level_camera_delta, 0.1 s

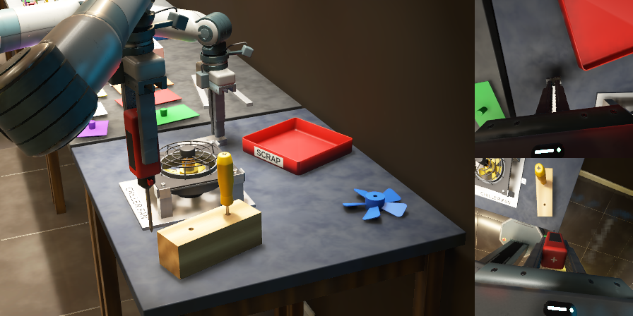R -167 499 1114, 0 100 0, 50 0 -87, 42. L -72 742 1758, 0 100 0, 46 0 -89, 8. Base. Camera 777, -1 42 91, 100 3 0

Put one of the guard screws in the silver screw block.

R500499500500500500490 L500500500500500500515 B500500500
